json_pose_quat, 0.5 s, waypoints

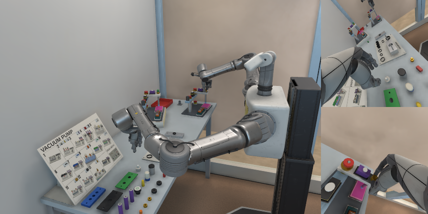R 443 -744 929, 0 0 -100, -23 -97 0, 7, tips 17 34 122, 18 66 123, 7 48 68, -11 46 60. L 645 217 932, 0 0 -100, -11 99 0, 37, tips 14 -24 134, 26 -77 135, 7 -78 135, -11 -43 71. Base. Camera 145 1240 1583, 31 -88 -36, -95 -31 -5
{"right": {"position": [0.443, -0.744, 0.929], "rotation": [0.002, -0.993, 0.118, 0.002], "gripper": 0.007, "thumb": [0.017, 0.034, 0.122], "index": [0.018, 0.066, 0.123], "middle": [0.007, 0.048, 0.068], "ring": [-0.011, 0.046, 0.060]}, "left": {"position": [0.645, 0.217, 0.932], "rotation": [0.000, -0.057, 0.998, -0.001], "gripper": 0.037, "thumb": [0.014, -0.024, 0.134], "index": [0.026, -0.077, 0.135], "middle": [0.007, -0.078, 0.135], "ring": [-0.011, -0.043, 0.071]}, "base": [0.000, 0.000, 0.000]}

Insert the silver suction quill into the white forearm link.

{"right": {"position": [0.442, -0.743, 0.928], "gripper": 0.000, "thumb": [0.017, 0.048, 0.116], "index": [0.021, 0.054, 0.118], "ring": [-0.011, 0.045, 0.061]}, "left": {"thumb": [0.014, -0.025, 0.134], "index": [0.026, -0.078, 0.135]}}
